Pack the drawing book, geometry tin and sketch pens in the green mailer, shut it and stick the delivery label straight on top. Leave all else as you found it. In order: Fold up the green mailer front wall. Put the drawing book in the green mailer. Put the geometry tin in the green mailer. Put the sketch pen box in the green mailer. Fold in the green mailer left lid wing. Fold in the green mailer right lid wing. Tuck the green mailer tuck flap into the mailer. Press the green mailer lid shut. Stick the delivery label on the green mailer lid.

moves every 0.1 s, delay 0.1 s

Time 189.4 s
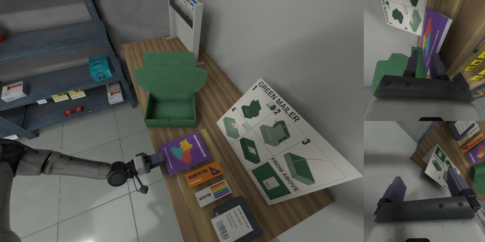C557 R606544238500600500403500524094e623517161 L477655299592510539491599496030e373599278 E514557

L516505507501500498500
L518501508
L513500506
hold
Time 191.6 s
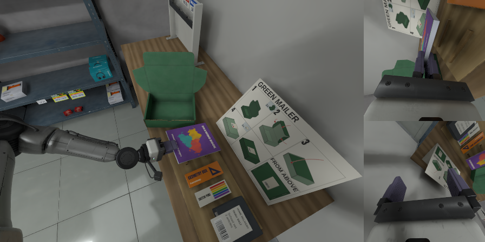C557 R606544238500600500403500524094e623517161 L493629309589529536473596489007e380578291 E514557

L488482540499507503500
L483490544500508501500
L480495545500508501500
L479498544500507501500e493534487
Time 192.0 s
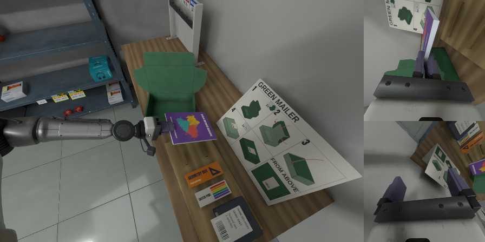C557 R606544238500600500403500524094e623517161 L487624327592533524468595492007e374583285 E514557

L479496544500507501500e501523495
L481493545500508500500e508518502
L487496531500505500500e507511503
L496498512e504505502
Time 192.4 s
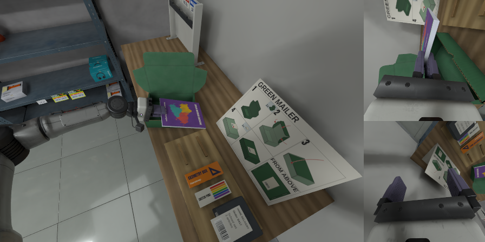C557 R606544238500600500403500524094e623517160 L479622344593534514466594495007e376590285 E514557

L500500500
hold
hold
hold
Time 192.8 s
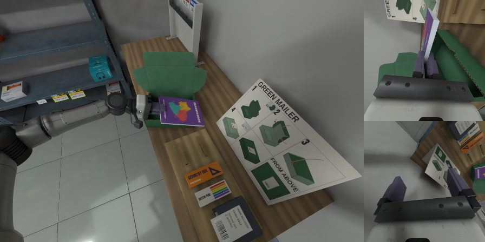C557 R606544238500600500403500524094e623517161 L479622344593534514466594495007e376590285 E514557

L501499500
L502499501
hold
hold
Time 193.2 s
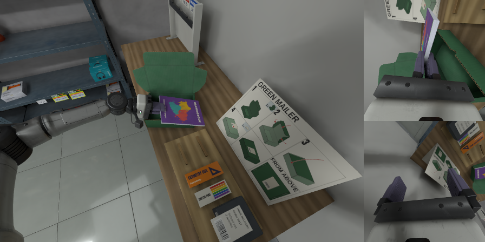C557 R606544238500600500403500524094e623517161 L480622344593534514466594495007e376590285 E514557

hold
L491499520500504501500
L482497541500508502500
L478496552500509503500e529507520
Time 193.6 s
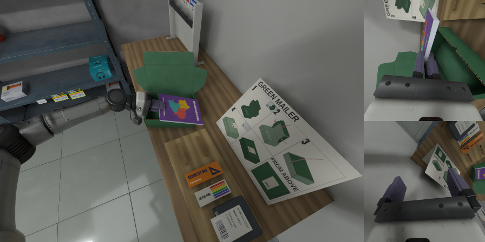C557 R606544238500600500403500524094e623517161 L476622352593536508464593497007e380591288 E514557

L480500550500508504500e534505521
L489515536500506506500
L499529521500503509500
L507535509500501510500
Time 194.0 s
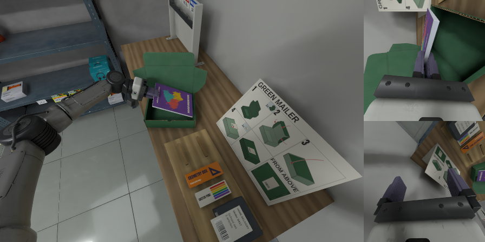C557 R606545238500600500403500524094e623517161 L471627368590544500456590500007e394593296 E514557

L509533503500500509500
L509525500500500506500
L507516500500500503540
L504507500500500501540
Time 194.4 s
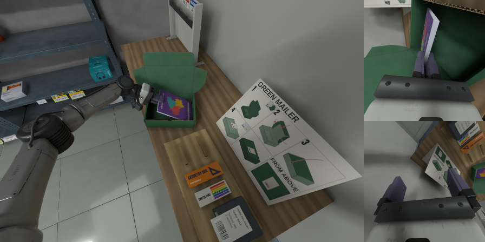C557 R606544238500600500403500524094e623517161 L474638369585553499447585500007e399596298 E514557

L501502500500500500540
L500500500500500500540
L500500500500500500540
L500500500500500500540
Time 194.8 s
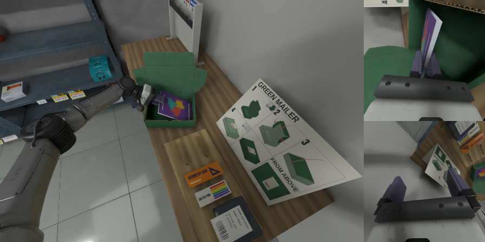C557 R606545238500600500403500524094e623517161 L475639369585553499447585500023e400596298 E514557

L500500500500500500540
L500500500500500500540
L500500500500500500533
hold
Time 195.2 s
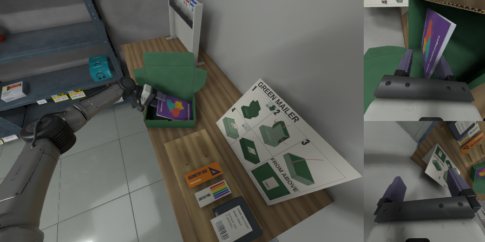C557 R606545238500600500403500524094e623517161 L475639369585553499447585500059e400596298 E514557

hold
hold
L500500500500500501500
L500506500500500507500
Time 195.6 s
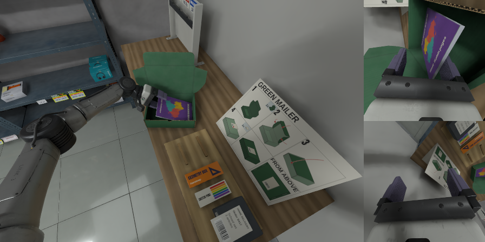C557 R606545238500600500403500524094e623517161 L475639369584554499446584500074e400596298 E514557

L500513500500500514500
L501516500500500517500e508485508
L501516499500500517500e509485508
L500516499500500518500e512485509
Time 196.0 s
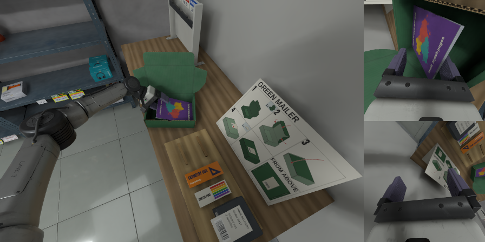C557 R606544238500600500403500524094e623517161 L475645368570571499429570500074e403591301 E514557

L500516499500500518500e514488508
L500516500500500518500
L498516500500500518500
L497516500501501518500
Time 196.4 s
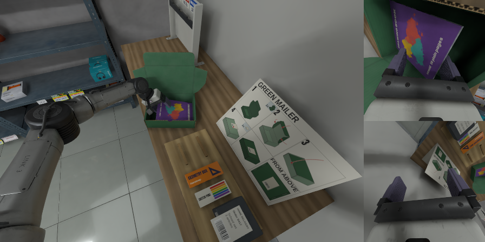C557 R606545238500600500403500524094e623517161 L475653368549587499413549500074e409587304 E514557

L497516501501500517500
L497518500500500516500
L497518500500500515500
L498512500500500509500
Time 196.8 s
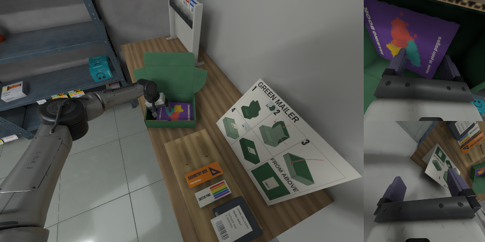C557 R606545238500600500403500524094e623517161 L473660368527596500404527501074e417586306 E514557

hold
L499501500500500501500
hold
L500497500
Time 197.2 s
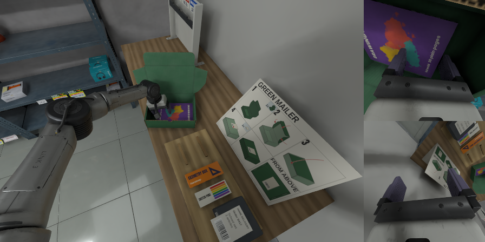C557 R606545238500600500403500524094e623517161 L473662368524597499403524501074e419586306 E514557

L496482500e491487501
L491466500e483476500
L489457501e481473499
L491459498500501500500e482475498
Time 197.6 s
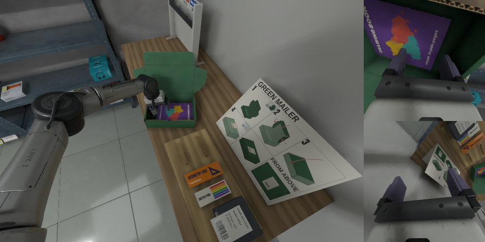C557 R606544238500600500403500524094e623517161 L470649368524597500403524501074e413578306 E514557

L503469485502506500500
L515480471504511500500
L524491461504515501500
L528499457505517501500
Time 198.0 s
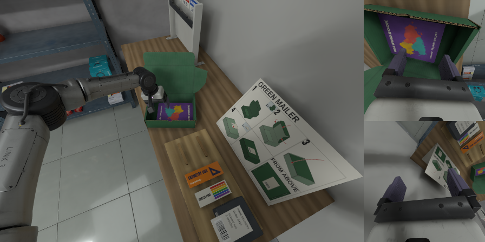C557 R606544238500600500403500524094e623517161 L475639358523597501404523516074e406570305 E514557

L530501456505517501500e500491501
L530501455505517501500e503492501
L530501456505517501500e507493502
L530502456505517500500e510495503
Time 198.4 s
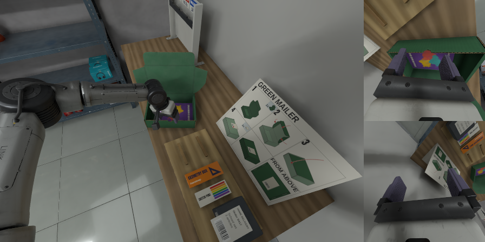C557 R606544238500600500403500524094e623517161 L487640339522597504411519541074e407567305 E514557

L530501456505518500500
L530501456505518501500
L530501456505517501500
L530501456505517501500e525496505
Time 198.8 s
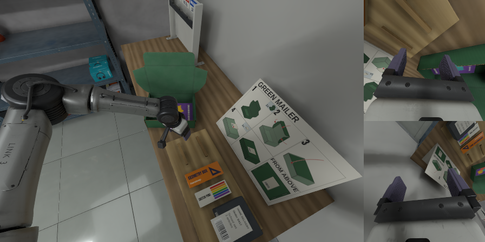C557 R606545238500600500403500524094e623517161 L500641320522597506425514564074e415566307 E514557

Re500500500 L530501456505517501500e529496505
L530501456506517501500e531497505
L531500456506517500500e534497504
L530503455505517501500e539500502
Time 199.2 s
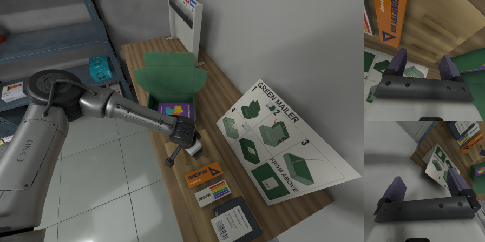C557 R606545238500600500403500524094e623518161 L513642301523597508443506582074e428566309 E514557

L530502455505517501500e540500501
L528501459505516501500
L518499475503510500500
L506501491
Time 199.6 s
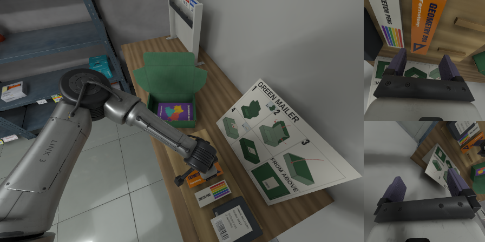C557 R606544238500600500403500524094e623517161 L524642285524597510462500592074e444565309 E514557

hold
hold
L500517501
L500534501
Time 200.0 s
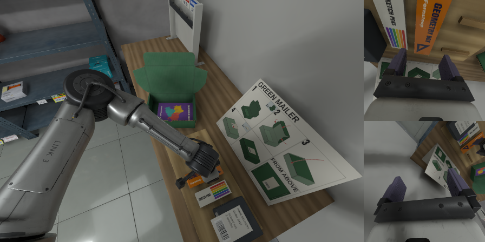C557 R606544238500600500403500524094e623517161 L524644285524597510462500592074e444567309 E514557

L500540501
L500535501500500500460e506523498
L500526501500500500460e505516498
L500516501500500500460e501511499
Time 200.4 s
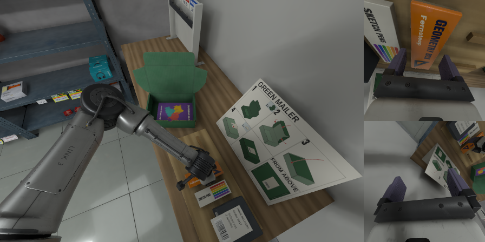C557 R606544238500600500403500524094e623517161 L524659285524597510462500592070e446577308 E514557

L500508500500500500460e499505500
L499503500500500500460e500501500
L499501500500500500490
L499501500500500500490
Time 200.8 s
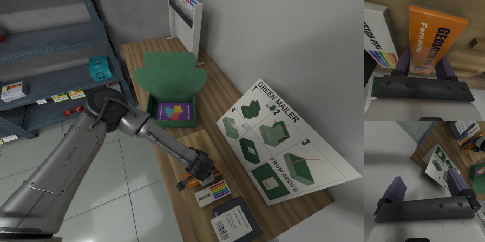C557 R606544238500600500403500524094e623517161 L524661285524597509462500592057e446578308 E514557

L499501500500500500490
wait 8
L500480500
L499458501
Re500499500 L499447504e491461502
L496451510500501500500e487464501
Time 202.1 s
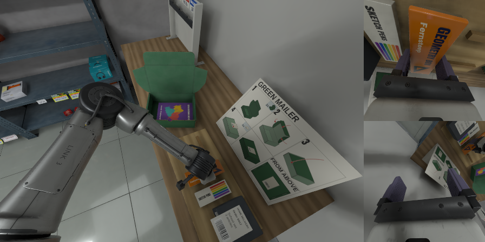C557 R606544238500600500403500524094e623517161 L524650286524597509462500592057e444569309 E514557

L491466523500503500500e480473500
L485483537500505500500e473484500
L481494546500506500500
L481498549500506500500
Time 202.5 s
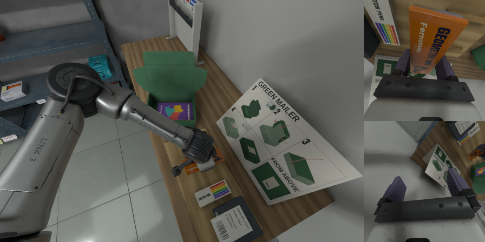C557 R606544238500600500403500524094e623517161 L519637297524597508467500594057e433560309 E514557

L481501548500506500500
L481500547501506500500
L481500547501506500500
L481500548500506500500e484503498
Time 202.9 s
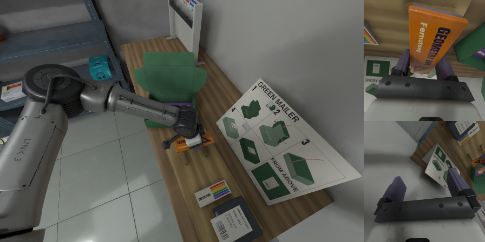C557 R606544238500600500403500524094e623517161 L511637318525597506476500597057e423562309 E514557

L480500548500506500500e490504499
L480500548501506500500
L481500547501506500500
L481501547500506500500
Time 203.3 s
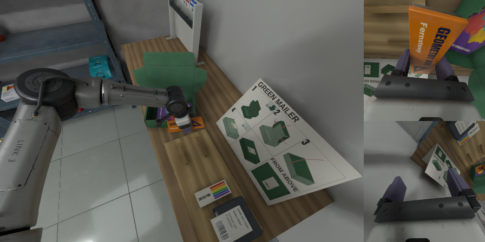C557 R606544238500600500403500524094e623517161 L503638338526597504485500599057e419566308 E514557

L481500547500506500500
L482500544500506500500
L489500528
hold
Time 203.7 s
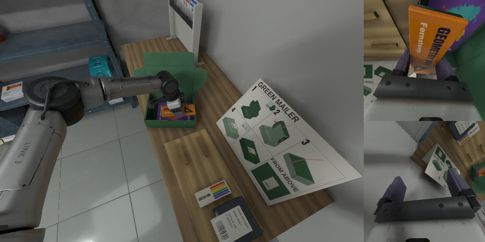C557 R606544238500600500403500524094e623517161 L495638357526597501493501600057e421571308 E514557

L501500500
hold
L499499504501501500500
L493499522501503500500e509502501
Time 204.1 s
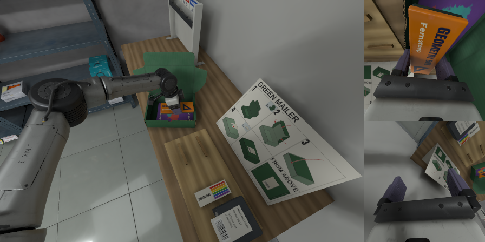C557 R606544238500600500403500524094e623517161 L495638358526597501493500600057e421571308 E514557

L486502540500505500500e522510503
L485512544500505500500
L488525535500504500500
L494540519501503501500
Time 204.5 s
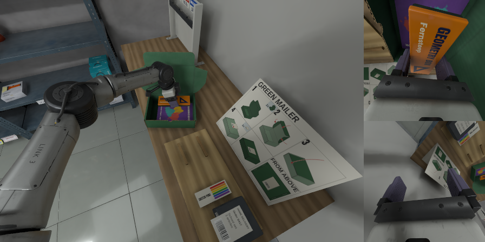C557 R606544238500600500403500524094e623517160 L489641373526596500500500600057e433579309 E514557

L498549506501501501500
L500542500
L499528499500500500511
L500512501
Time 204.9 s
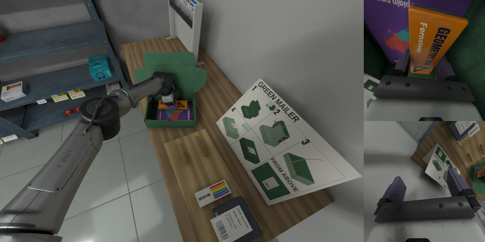C557 R606544238500600500403500524094e623517161 L488658376526597499502500600057e441590307 E514557

hold
L500501500
hold
hold
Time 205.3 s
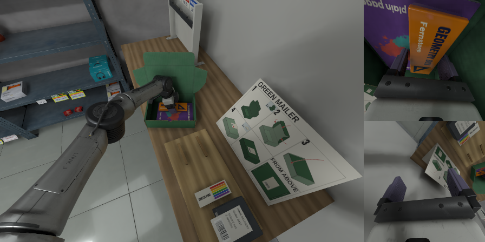C557 R606544238500600500403500524094e623517161 L488660376526597499502500600068e442591306 E514557

hold
hold
L500478500e489482505
L501456499
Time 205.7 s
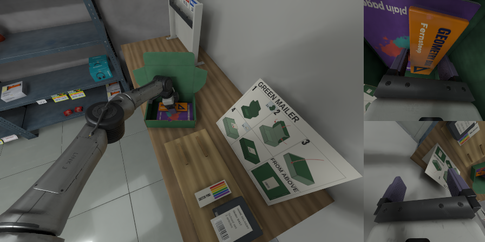C557 R606544238500600500403500524094e623517161 L488658376526597499502500600068e440588307 E514557

L501446497500499500500
L504453489500499501500
L511471472499497502500
L517490458499496503500e476477499
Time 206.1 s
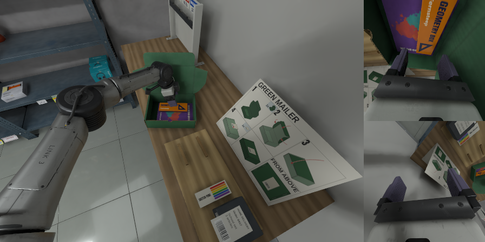C557 R606545238500600500403500524094e623517160 L491639371524597500500500600068e429575309 E514557

L518501451499495503500e482480499
L519502450499495503500
L519502450499495503500
L519503450499495503500
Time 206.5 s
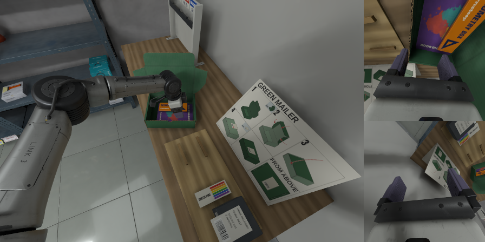C557 R606545238500600500403500524094e623518161 L498640350519598501492500600068e423568309 E514557

L519502450499495503500e505486500
L520503450499495503500
L520502450499495504500
L519502450499494504500
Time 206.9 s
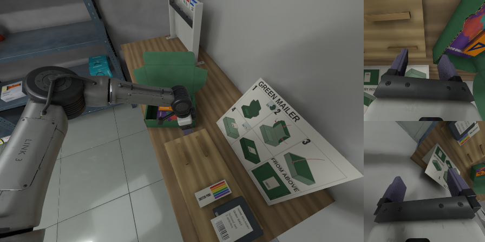C557 R606544238500600500403500524094e623517161 L507639328514599502484500599068e427562309 E514557

L519503450499495503500
L519502450499495503500e524492500
L519502451499495503500e527493500
L519502451499495503500e530496499
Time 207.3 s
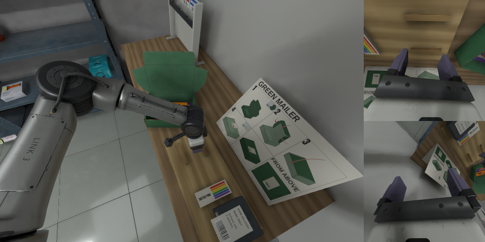C557 R606544238500600500403500524094e623517161 L515641307509600502476500597068e437560309 E514557

L519503450499495503500e532498498
L519503450499495504500e536499496
L519502450499495504500e536499495
L519502450499494503500e538502493
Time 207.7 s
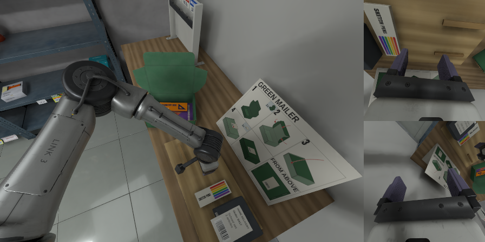C557 R606544238500600500403500524094e623517161 L523642285504600501469500595068e452559308 E514557

L519502450499494503500e539503491
L517502453499495503500e539504489
L511501470
L504500490
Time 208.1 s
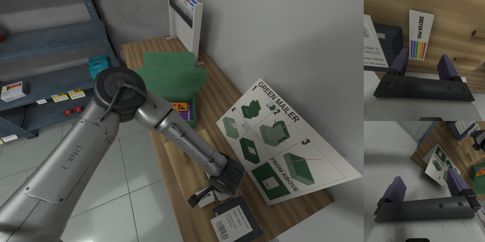C557 R606544238500600500403500524094e623517161 L530643267500600501462499593068e466560304 E514557

hold
hold
L500518500499500500500
L500535500
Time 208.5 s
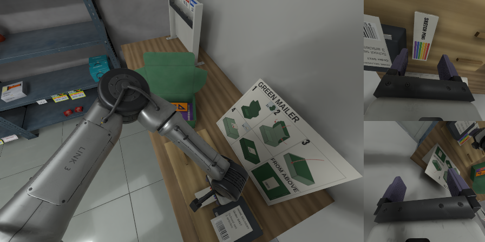C557 R606544238500600500403500524094e623517161 L530645267500600500462500593068e467562304 E514557

L500540500
L500534500500500500460
L500526501500500500460
L500517501500500500460e504509498
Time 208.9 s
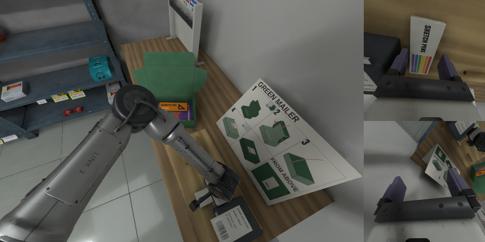C557 R606544238500600500403500524094e623517161 L530660267500600500462500593067e469573303 E514557

L500508500
L500502500500500500460
L500500500500500500490
L500500500500500500490
